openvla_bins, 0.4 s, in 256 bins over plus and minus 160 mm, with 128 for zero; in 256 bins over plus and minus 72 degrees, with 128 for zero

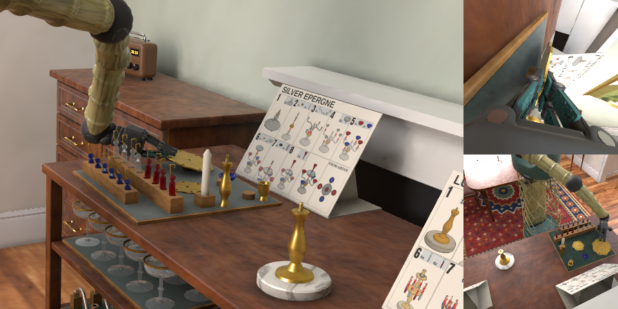R -181 -2 2269, 95 31 0, 30 -92 -27, 4. Base. Camera 657, 7 -96 -26

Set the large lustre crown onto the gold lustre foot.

136 84 103 128 129 126 0 128 128 128
